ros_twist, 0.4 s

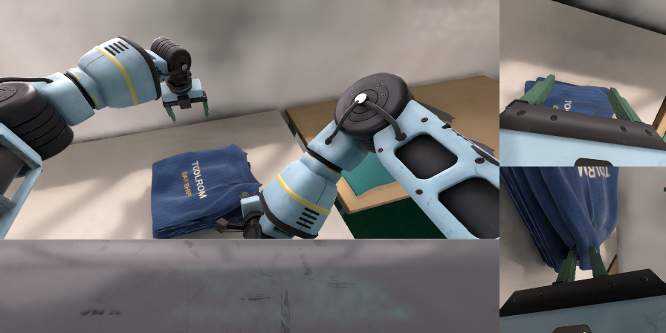R 379 13 896, 79 21 -57, 55 14 82, 25. L 638 203 1022, 24 7 -97, 26 -96 0, 99. Base. Head 0 52. Camera 93 0 1431, 62 0 -79, 0 -100 0

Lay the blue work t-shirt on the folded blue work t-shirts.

right_twist: {linear: {x: -0.046, y: -0.014, z: 0.003}, angular: {x: -0.02, y: 0.00, z: 0.00}}
right_gripper: {position: 0.029}
left_twist: {linear: {x: 0.000, y: 0.000, z: 0.000}, angular: {x: 0.00, y: 0.00, z: 0.00}}
left_gripper: {position: 0.099}
cmd_vel: {linear: {x: 0.000, y: 0.000}, angular: {z: 0.000}}
head: {pan: 0.00, tilt: 0.00}
